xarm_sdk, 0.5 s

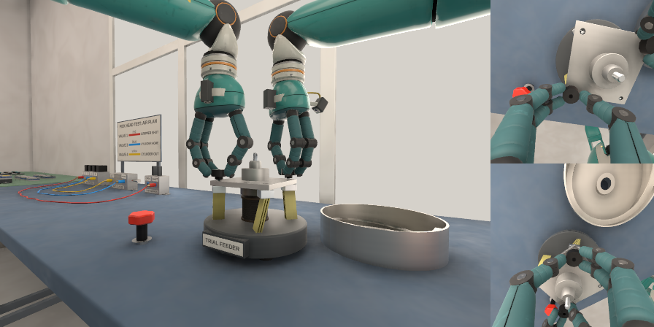R 588 -26 130, 0 0 -100, -88 -48 0, 17, tips 0 -17 145, 12 18 146, -12 16 146. L 547 89 130, 0 0 -100, -35 -94 0, 20, tips 0 19 145, 12 -18 146, -12 -18 146. Base. Camera 187 9 144, 99 10 -2, 10 -99 0
right.set_servo_cartesian([587.7, -26.0, 130.2, -179.8, -0.2, -61.2])
right.set_gripper_position(116)
right.move_thumb(0.0, -17.0, 144.8)
right.move_index(11.5, 18.2, 146.5)
right.move_middle(-11.5, 16.4, 145.8)
left.set_servo_cartesian([547.4, 89.4, 129.6, 179.8, -0.2, -20.4])
left.set_gripper_position(134)
left.move_thumb(0.0, 18.8, 145.2)
left.move_index(11.5, -18.3, 146.0)
left.move_middle(-11.5, -18.2, 146.1)
base.move(0.0, 0.0, 0.0)

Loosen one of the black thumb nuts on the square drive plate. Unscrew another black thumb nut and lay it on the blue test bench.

right.set_servo_cartesian([589.1, -27.6, 128.9, -179.9, -0.4, -54.7])
right.set_gripper_position(156)
right.move_thumb(0.0, -20.0, 144.8)
right.move_index(11.5, 20.5, 146.4)
right.move_middle(-11.5, 18.8, 145.9)
left.set_servo_cartesian([547.0, 88.9, 128.4, 179.8, 0.0, -26.7])
left.set_gripper_position(11)
left.move_thumb(0.0, 6.2, 140.4)
left.move_index(11.5, -8.6, 143.5)
left.move_middle(-11.5, -9.1, 143.5)
